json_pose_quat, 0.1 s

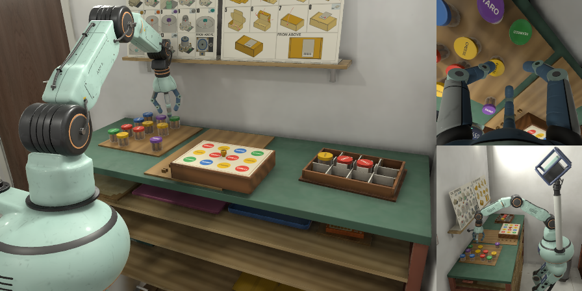R 630 153 108, 12 2 -99, 17 -99 0, 55, tips 0 -36 146, 31 18 147, -31 18 147. Base. Camera -571 -712 535, 82 44 -37, 45 -89 -5
{"arm": {"position": [0.630, 0.153, 0.108], "rotation": [0.004, -0.995, -0.084, -0.059], "gripper": 0.055, "thumb": [0.000, -0.036, 0.146], "index": [0.031, 0.018, 0.147], "middle": [-0.031, 0.018, 0.147]}, "base": [0.000, 0.000, 0.000]}

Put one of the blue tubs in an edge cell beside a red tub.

{"arm": {"thumb": [0.000, -0.036, 0.147]}, "base": [0.000, 0.034, 0.000]}
